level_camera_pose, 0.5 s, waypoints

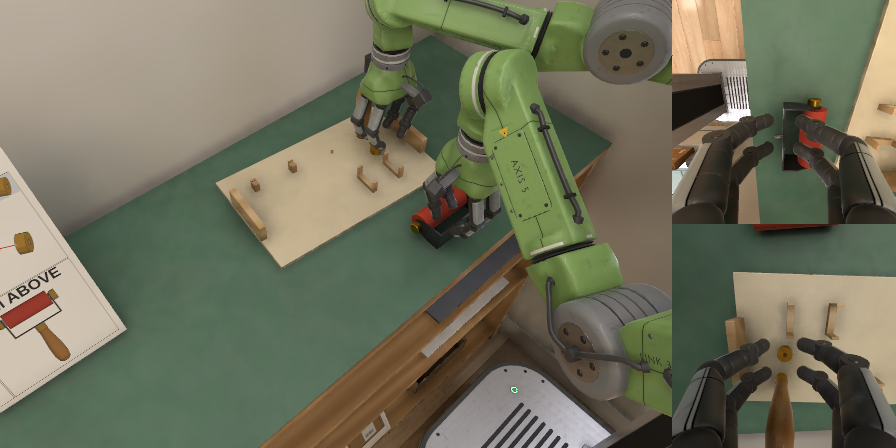R 96 647 696, 2 100 -3, -77 0 -63, 29, tips 18 -23 146, 18 22 146, -18 23 146, -18 -23 146. L 196 641 503, -1 100 1, -65 -1 76, 23, tips 18 20 147, 18 -19 146, -18 -20 147, -18 20 147. Base. Camera 712, 1 80 60, 100 -1 0
R524662424502600497423500437029t500500500i500500500m500500500r500500500 L549660376499600501435499576023t500500500i500500500m500500500r500500500 B500500500

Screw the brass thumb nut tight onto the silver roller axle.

R522662427500600500414500448030
